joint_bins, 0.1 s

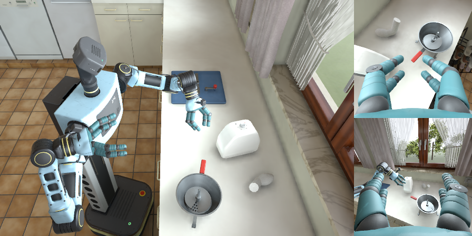R joints 38 54 47 139 -74 89 -66, 312 -257 1464, 77 63 -7, 63 -77 -7, 112, tips 19 -66 131, 19 66 131, -19 66 131, -19 -66 131. L joints 61 28 -34 109 -118 97 -75, 533 74 1223, 45 -43 -78, -66 -75 3, 36, tips 19 26 131, 19 -26 131, -19 -26 131, -19 26 131. Torso joints 801. Base. Camera 646 -721 2124, -19 66 -73, 96 29 1

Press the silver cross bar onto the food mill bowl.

128 128 128 128 128 128 128 255 128 128 128 128 128 128 128 128 128 128 128 128 119 142 139 139 136 129 130 82 128 128 128 128 128 128 128 128 128 128 128 128 128 128 128 128
